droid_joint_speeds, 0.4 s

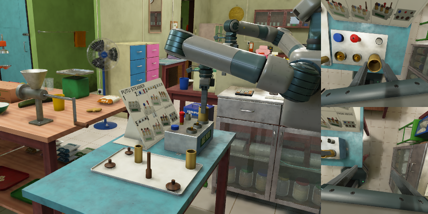R joints 124 60 -104 113 -68 98 -128, 505 -353 320, 0 0 -100, 0 -100 0, 128. L joints 106 12 -104 106 -77 76 -70, 511 -34 166, 0 0 -100, 32 -95 0, 49. Torso joints 636. Base. Camera -25 1260 550, 50 -82 -26, -85 -53 2

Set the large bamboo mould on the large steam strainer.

[0.00, 0.00, 0.00, 0.00, 0.00, 0.00, 0.00, 0.00, -0.01, 0.00, 0.00, 0.00, -0.01, 0.00, 0.00, 0.66, 0.000, 0.000, 0.000, 0.000]
